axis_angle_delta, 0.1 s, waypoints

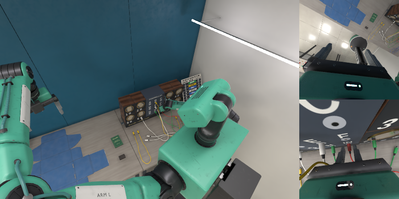R 632 -443 100, 52 -16 -84, -28 -96 1, 26. L 529 397 780, 0 0 -100, 0 -100 0, 110. Base. Camera -34 391 1283, 50 -50 -70, -70 -71 1

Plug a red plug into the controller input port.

right position: -2.2 0.5 6.1
left position: -0.1 0.0 0.0; rotation: 0.02 -1.00 0.02 0.1
base: 0.0 0.0 0.0
